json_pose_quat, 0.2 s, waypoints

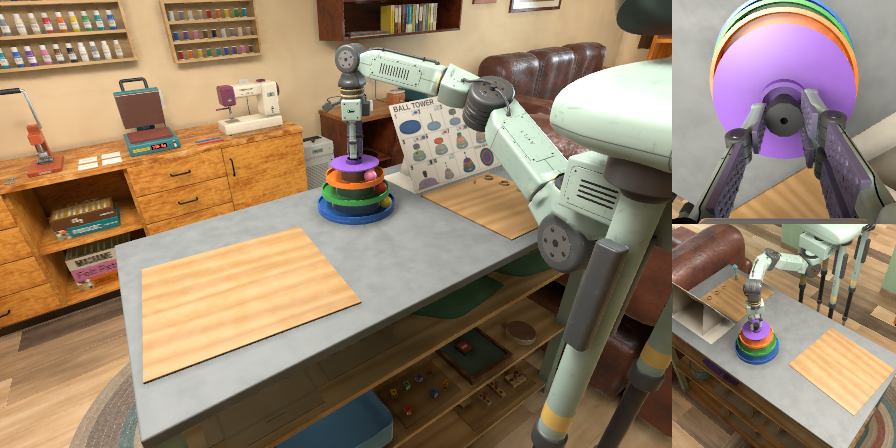R 819 162 185, 0 0 -100, 84 -55 0, 30. Base. Camera -119 620 521, 81 -33 -48, -41 -91 -6
{"arm": {"position": [0.819, 0.162, 0.185], "rotation": [0.002, -0.880, -0.475, 0.000], "gripper": 0.030}, "base": [0.000, 0.000, 0.000]}

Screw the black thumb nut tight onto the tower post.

{"arm": {"position": [0.819, 0.162, 0.186], "rotation": [0.002, -0.879, -0.477, 0.000], "gripper": 0.041}}
